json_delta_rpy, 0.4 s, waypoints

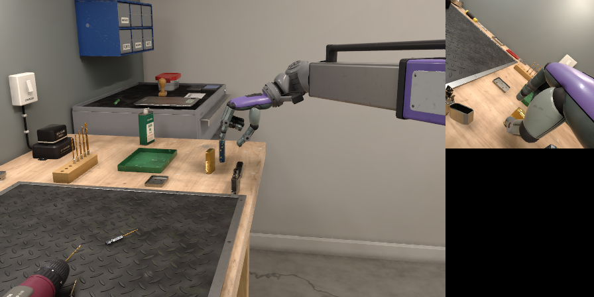R 4 -782 98, 36 -13 -93, 80 -47 37, 15, tips 15 24 122, 15 71 123, 6 36 87, -8 31 78, -19 32 71. Camera 616 25 368, -56 -78 -28, -81 59 0

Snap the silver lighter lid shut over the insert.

{"arm": {"position": {"x": 7.7, "y": 18.4, "z": -11.5}, "rotation": {"roll": 23.4, "pitch": -7.0, "yaw": -8.0}, "thumb": {"thumb_x": -0.1, "thumb_y": 0.1, "thumb_z": 0.0}, "index": {"index_x": -0.5, "index_y": 0.1, "index_z": 0.1}, "middle": {"middle_x": 0.0, "middle_y": -0.5, "middle_z": -0.1}, "ring": {"ring_x": -0.1, "ring_y": 0.2, "ring_z": -1.0}, "little": {"little_x": 0.8, "little_y": 0.2, "little_z": 0.1}}}
